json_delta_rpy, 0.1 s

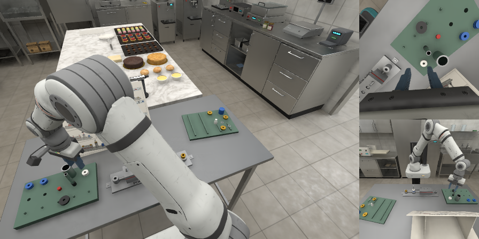R 495 355 128, 0 -1 -100, 62 78 0, 38. Base. Camera 1 120 715, 68 -27 -68, -37 -93 0

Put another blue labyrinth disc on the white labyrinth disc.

{"arm": {"position": {"x": 4.8, "y": 16.9, "z": 0.5}, "rotation": {"roll": 0.0, "pitch": 0.0, "yaw": 4.0}}}
